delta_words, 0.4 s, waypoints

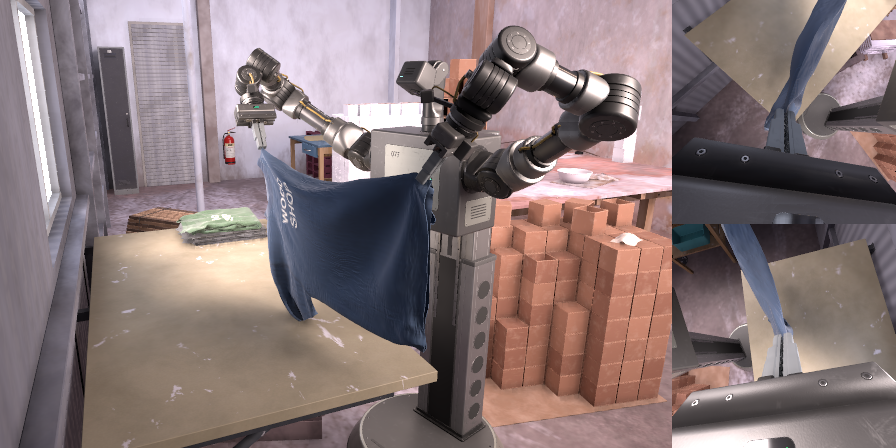R -212 188 1496, 23 82 -52, -91 0 -41, 2. L 174 192 1020, -46 82 34, 59 0 81, 3. Base. Camera 1467, 0 27 96, 100 0 0

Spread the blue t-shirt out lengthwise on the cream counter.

R left 1 up 1 near 1 tipaway 0 close 2 L right 1 up 2 tipaway 0 close 3 B500500500
